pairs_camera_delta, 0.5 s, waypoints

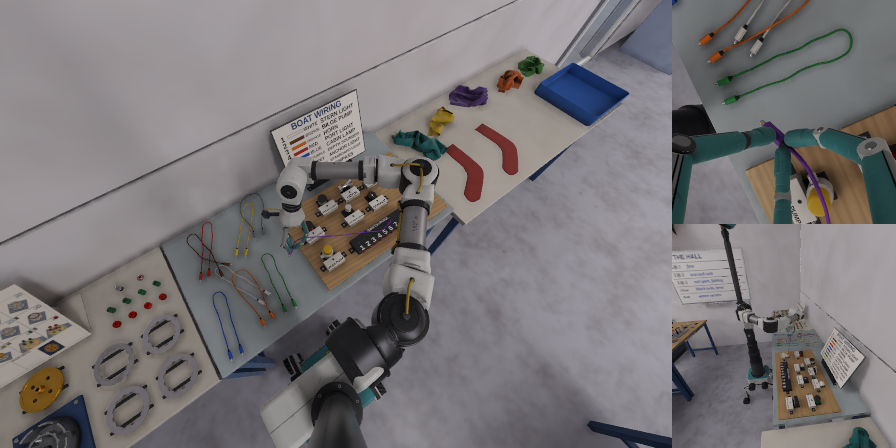R -161 83 990, -11 68 73, 37 -65 66, 9, tips 0 -15 200, 7 3 199, -8 3 199. Base. Camera 1104, 0 -46 -89

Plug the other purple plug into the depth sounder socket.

position x=+19 y=-80 z=-16 rotation rx=+15.7 ry=-4.6 rz=-18.1 grip=-9 thumb thumb_x=+0 thumb_y=+0 thumb_z=+0 index index_x=-8 index_y=-2 index_z=-3 middle middle_x=+7 middle_y=+0 middle_z=-2 | base forward=+0 left=+0 turn_left=+0.0
